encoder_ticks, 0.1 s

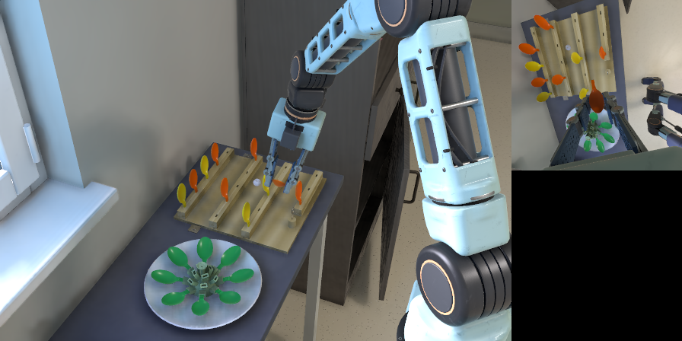R joints 46 29 2 109 13 35 29, 419 -326 168, 21 0 -98, -97 -10 -20, 30. Torso joints 371. Base. Camera 81 586 968, 31 -72 -62, -92 -39 0
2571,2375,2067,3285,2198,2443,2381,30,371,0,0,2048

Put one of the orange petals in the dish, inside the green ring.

2549,2362,2078,3305,2158,2441,2336,29,371,0,0,2048
